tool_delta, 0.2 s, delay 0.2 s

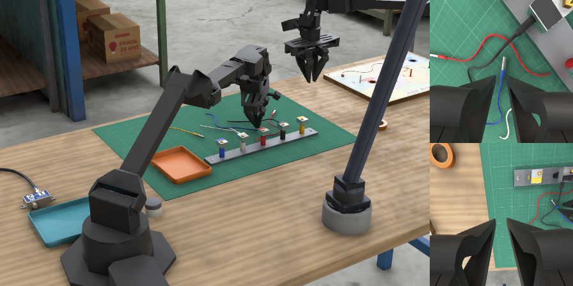R 246 697 1740, 0 100 0, -86 0 -51, 15. L 103 791 1666, 4 98 18, -24 18 -95, 15. Camera 818, 0 45 89, 100 1 0

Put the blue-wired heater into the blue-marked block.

R500500500500500500500 L501500506501500502499
